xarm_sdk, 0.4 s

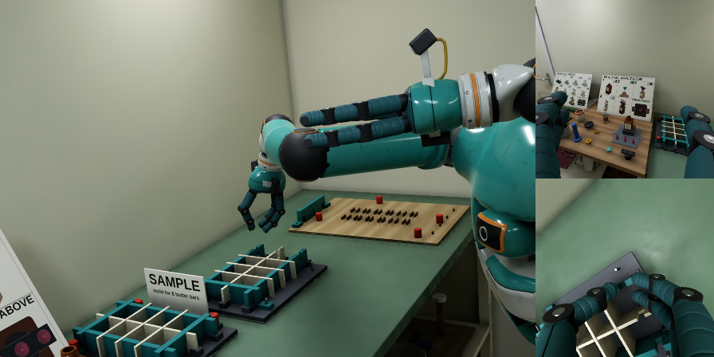R 411 -555 907, 25 -22 -95, -96 -18 -21, 16, tips 0 -17 145, 12 16 147, -12 16 147. L 512 169 1260, 86 -50 -7, -51 -86 -8, 126, tips 0 75 145, 12 -74 147, -12 -74 147. Base. Camera 789 851 1394, -27 -93 -25, -94 31 -11
right.set_servo_cartesian([410.9, -555.4, 906.5, -167.6, -14.6, -82.6])
right.set_gripper_position(108)
right.move_thumb(0.0, -17.1, 145.0)
right.move_index(11.5, 16.0, 146.6)
right.move_middle(-11.5, 16.1, 146.7)
left.set_servo_cartesian([511.9, 169.4, 1260.1, -129.3, -83.8, -81.1])
left.set_gripper_position(850)
left.move_thumb(0.0, 75.1, 145.4)
left.move_index(11.5, -74.1, 146.5)
left.move_middle(-11.5, -74.1, 146.5)
base.move(0.0, 0.0, 0.0)

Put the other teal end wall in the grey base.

right.set_servo_cartesian([341.7, -632.2, 906.8, -165.9, -14.1, -97.8])
right.set_gripper_position(107)
right.move_thumb(0.0, -17.2, 145.0)
right.move_index(11.5, 16.1, 146.5)
right.move_middle(-11.5, 16.2, 146.6)
left.set_servo_cartesian([511.9, 169.4, 1260.3, -129.3, -83.8, -81.1])
